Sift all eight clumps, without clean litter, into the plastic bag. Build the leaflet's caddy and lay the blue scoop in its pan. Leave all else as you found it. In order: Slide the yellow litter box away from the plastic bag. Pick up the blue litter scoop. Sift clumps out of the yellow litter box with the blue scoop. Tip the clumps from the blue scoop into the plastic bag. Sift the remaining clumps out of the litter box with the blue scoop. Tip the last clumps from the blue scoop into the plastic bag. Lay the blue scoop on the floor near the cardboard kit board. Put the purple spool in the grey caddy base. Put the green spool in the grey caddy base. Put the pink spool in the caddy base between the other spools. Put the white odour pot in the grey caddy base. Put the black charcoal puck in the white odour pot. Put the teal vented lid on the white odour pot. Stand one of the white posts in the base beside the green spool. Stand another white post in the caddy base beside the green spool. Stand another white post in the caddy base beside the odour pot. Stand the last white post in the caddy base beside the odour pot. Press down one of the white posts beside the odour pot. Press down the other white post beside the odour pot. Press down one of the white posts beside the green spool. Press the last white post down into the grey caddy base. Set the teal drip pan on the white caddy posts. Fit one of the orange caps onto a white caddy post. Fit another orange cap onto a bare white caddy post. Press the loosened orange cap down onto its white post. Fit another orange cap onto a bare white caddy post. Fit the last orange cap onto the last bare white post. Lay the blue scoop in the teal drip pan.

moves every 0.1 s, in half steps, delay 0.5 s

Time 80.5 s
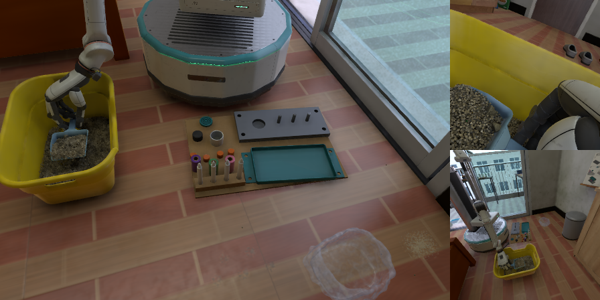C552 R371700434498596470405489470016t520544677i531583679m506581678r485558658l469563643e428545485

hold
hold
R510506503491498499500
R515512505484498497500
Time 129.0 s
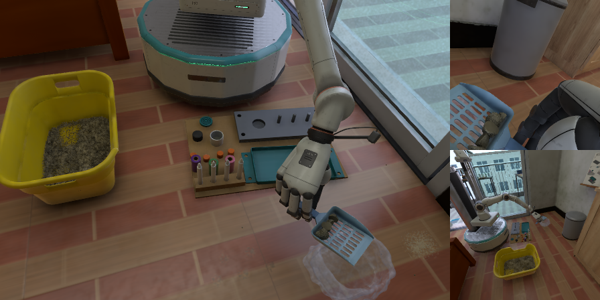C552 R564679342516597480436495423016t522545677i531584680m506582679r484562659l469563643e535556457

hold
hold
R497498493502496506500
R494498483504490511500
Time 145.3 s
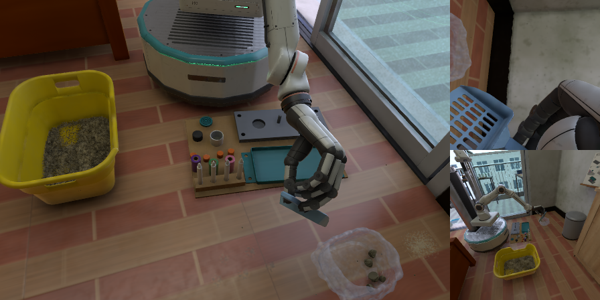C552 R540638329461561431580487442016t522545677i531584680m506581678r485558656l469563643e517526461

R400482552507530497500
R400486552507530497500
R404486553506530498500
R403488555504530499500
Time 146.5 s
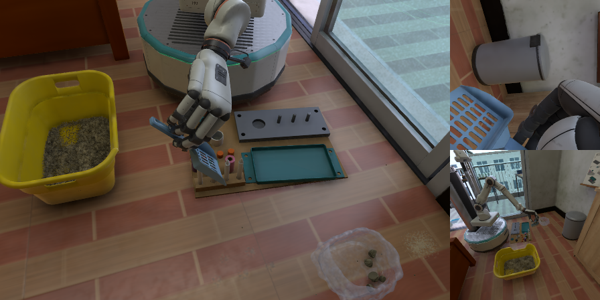C552 R477629364438573471530488405016t522545677i531584680m506581678r485558656l469563643e500502477

R409500564506536498500
R411500563503536497500
R409500564503538497500
R409500566503538497500
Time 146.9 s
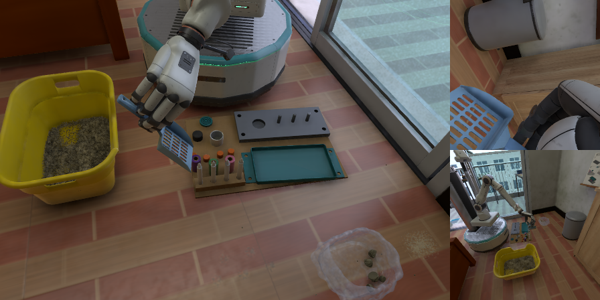C552 R459629376436575486509489401016t522545677i531584680m506581678r485558656l469563643e496499481

R410500568502538495500
R412502567502538495500
R414502566502538495500
R414502566500540496500
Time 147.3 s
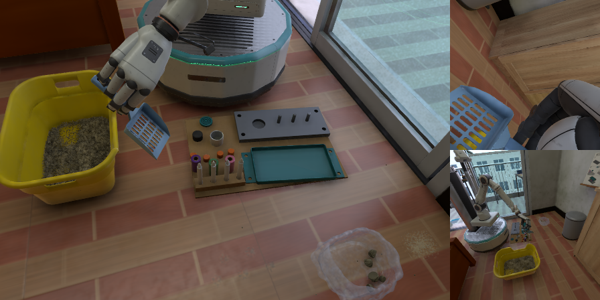C552 R440629390437578504483492402016t522545677i531584680m506581678r485558656l469563643e491497484

R416502566500540496500
R418502567500540494500
R420502566500538494500
R423502563498538494500
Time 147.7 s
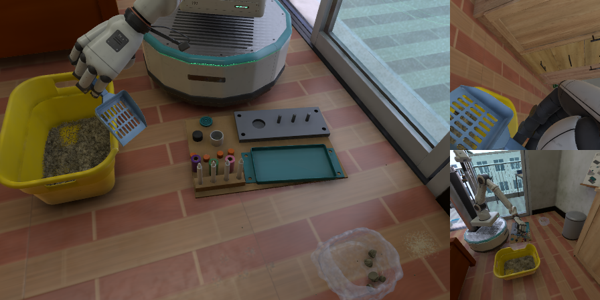C552 R418630407446581524453495412016t522545677i531584680m506581678r485558656l469563643e483496486

R423504563498538494500
R426506564497538493500
R430512563497536493500
R440536557498532494500
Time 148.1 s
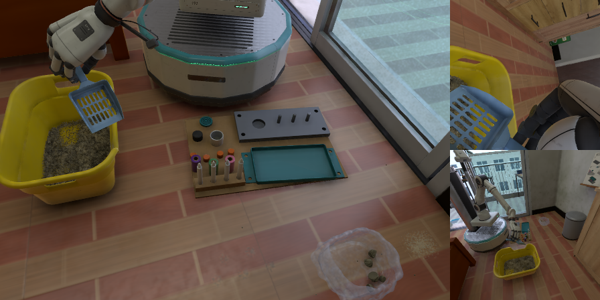C552 R402631422460584537430498429016t522545677i531584680m506581678r485558656l469563643e475497488

R455564551499526498500
R474588540502516499500
R491600527503506501500
R503604520503502503500
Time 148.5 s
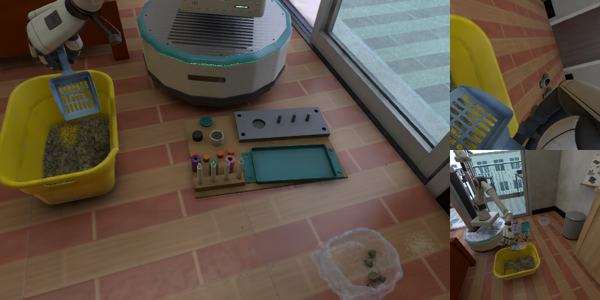C552 R388632434475587543414501448016t522545677i531584680m506581678r485558656l469563643e469499488

R507606519503500503500
R507602514
R506596511
R505582502
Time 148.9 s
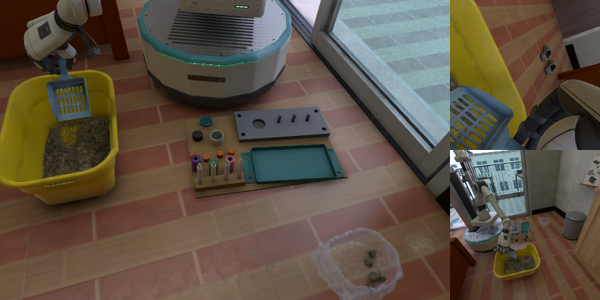C552 R380648444485587546407504463016t522545677i531584680m506581678r485558656l469563643e459507485

R505570496496498501500
R505560490494498500500
R506558487491498499500
R506548487489500498500
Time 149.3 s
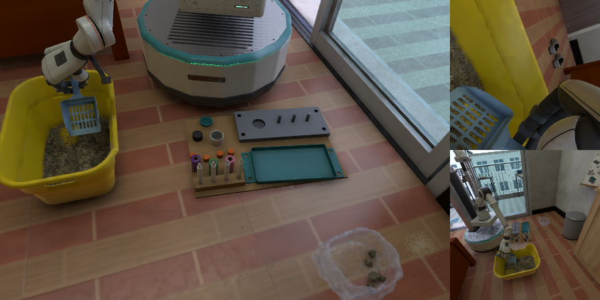C552 R381673448485586549407504464016t522545677i531584680m506581678r485558656l469563643e451524474

R504536488487500499500
R502526489484500497500
R504520488483500496500
R504516488482500496500
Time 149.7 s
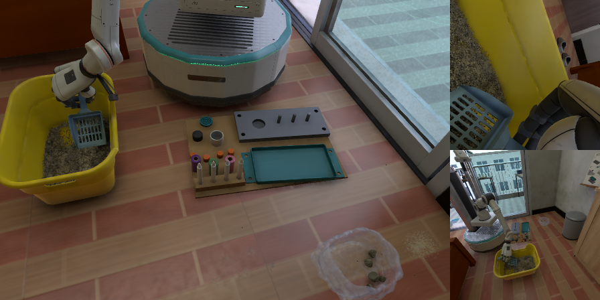C552 R382687446485588546407503463016t522545677i531584680m506581678r485558657l469563643e448535470

R505516485482500496500
R506518483481500494500
R506518481481500494500
R506518481482500496500
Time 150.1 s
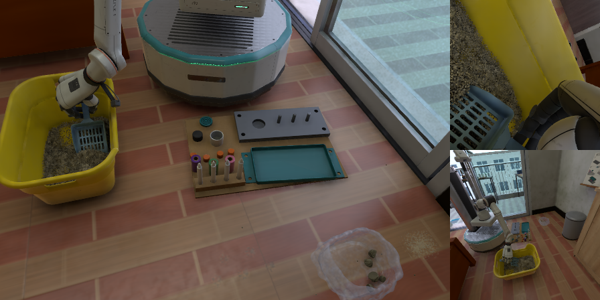C552 R383694443487592537407502464016t522545677i531584680m506581678r485558657l469563643e446538470

R506516481483500496500
R504516483483500496500
R503516486482500496500
R504516488482502498500
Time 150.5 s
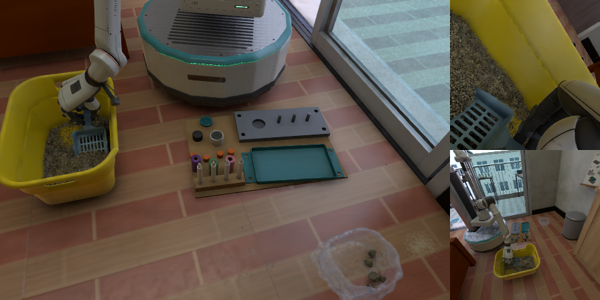C552 R384698439490596525407500463016t522545677i531584680m506581678r485558657l469563643e445539470

R507514489484502497500
R505510492483502496500r500502501
R502504495483502496500r499503502
R501498497482500496500r499505503
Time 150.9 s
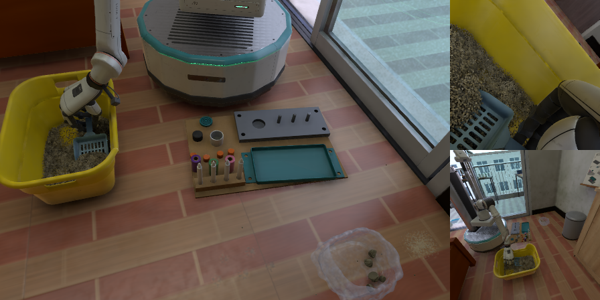C552 R385703435494599512407498463016t522545677i531584680m506581678r485558656l469563643e442543471

R501492497482500496500r499506504
R499488498481500494500r498506505
R499486496479500495500r498506506
R493486498479500495500
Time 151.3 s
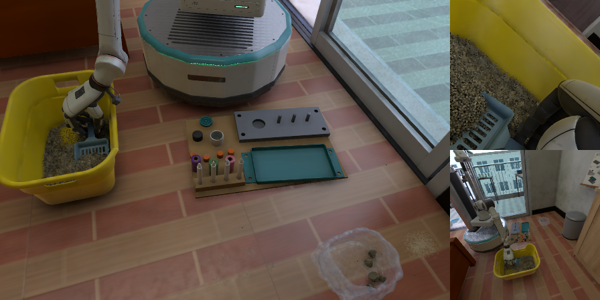C552 R387706432497600501406497465016t522545677i531584680m506581678r485558656l469563643e440545472

R482486498479500495500
R471484498476498494500
R463482499476498492500
R471484498483500494500
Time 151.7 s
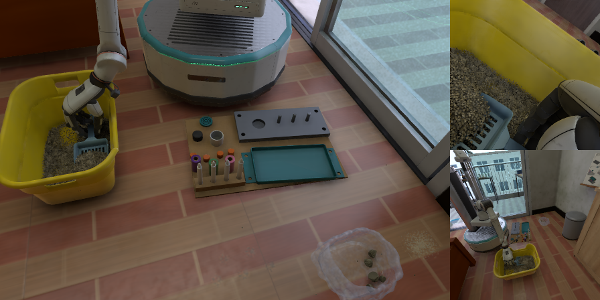C552 R387705431499599490406496465016t522545677i531584680m506581678r485560656l469563643e438544474

hold
R498496501
R499498503498500501500
hold
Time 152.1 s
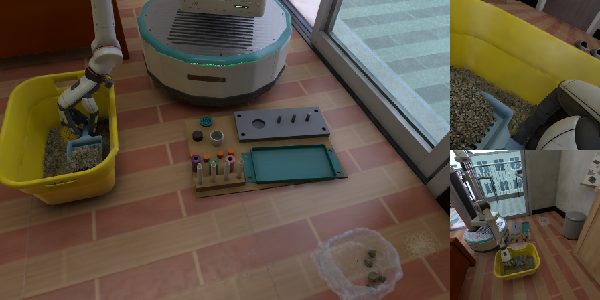C552 R382702430504596473406494465016t522545677i531584680m506582679r484561658l469563643e431544481

hold
hold
R500496500
R497496499498500501500
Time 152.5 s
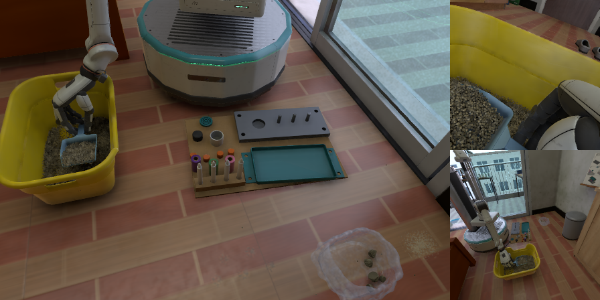C552 R380701429505595470406494466016t522545677i531584680m506582679r484561659l469563643e430544483

R490492497494500500500
R482490498489498498500
R485490499490498497500
R494494500
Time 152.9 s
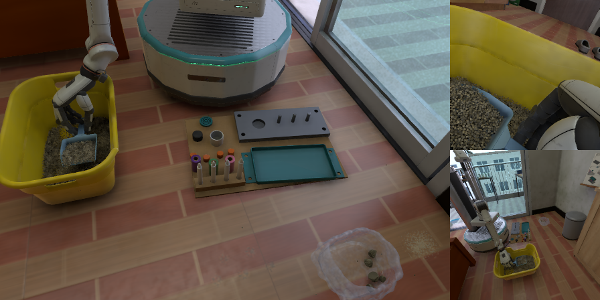C552 R380701430505595470406494466016t522545677i531584680m506582679r484561659l469563643e430545483

hold
hold
hold
hold
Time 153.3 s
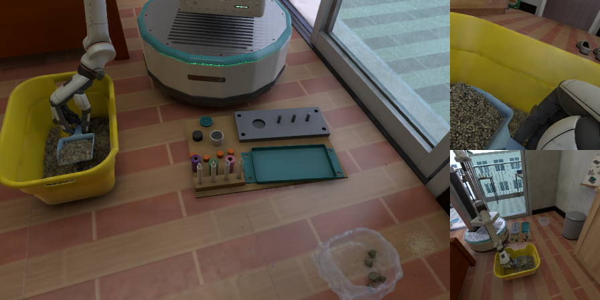C552 R377700429506594466407493465016t522545677i531584680m506582679r484561659l469563643e428545485

hold
hold
hold
R510506503492500496500
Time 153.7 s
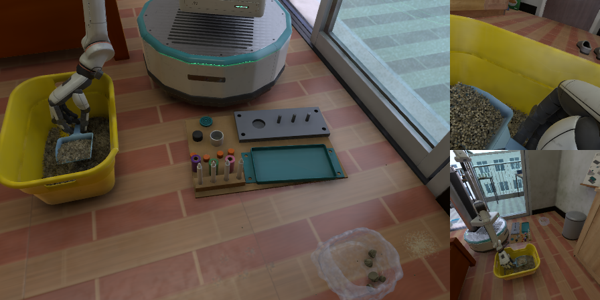C552 R377700429506593465407493465016t522545677i531584680m506582679r484561659l469563643e427545485

R512512504485500495500
R489510498
R465502492495500498500
R501498502
